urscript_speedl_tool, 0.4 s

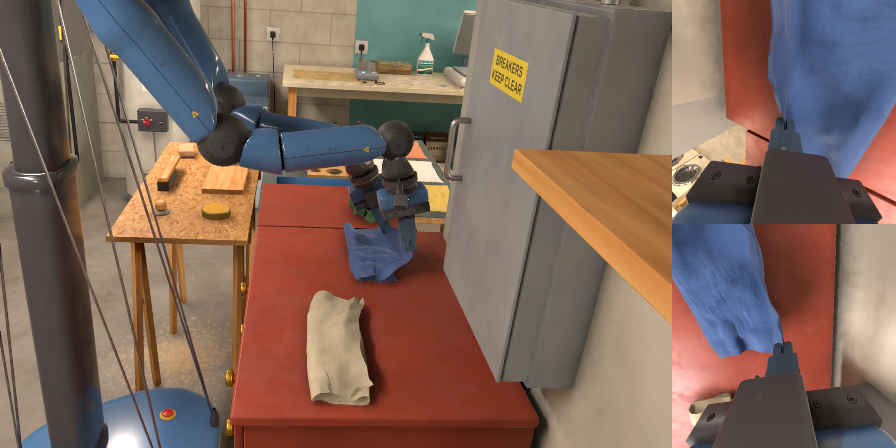R 184 526 1128, 24 97 2, 97 -24 9, 2. L 154 576 1323, 44 90 2, -90 44 -4, 2. Base. Camera 1530, 2 40 92, 100 -6 0

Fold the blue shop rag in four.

speedl(in_tool([0.001, -0.006, -0.005, 0.00, 0.00, 0.02]), a=5) # right
rq_move(255) # right
speedl(in_tool([-0.001, -0.002, -0.018, -0.05, -0.01, 0.00]), a=5) # left
rq_move(254) # left
set_base([0.000, 0.000, 0.000])
